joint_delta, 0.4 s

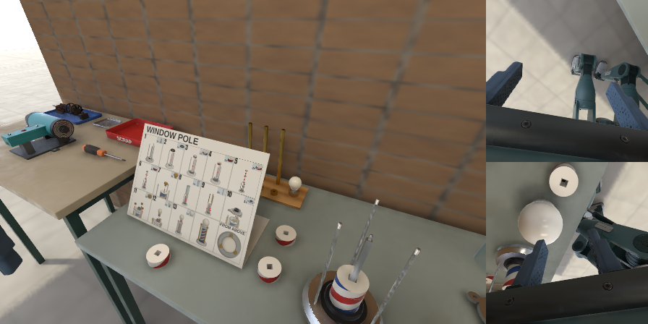R joints 41 147 -80 129 -47 58 60, 109 -459 180, 3 31 -95, -100 8 0, 53. L joints 132 75 -109 124 -68 102 -130, 330 309 291, -1 0 -100, 0 -100 0, 110. Torso joints 315. Base. Head -8 32. Camera 118 -12 545, 84 -12 -53, -14 -99 0

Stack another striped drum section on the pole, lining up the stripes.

R490436426469467429498525 L500499500500500499501500 B500500500
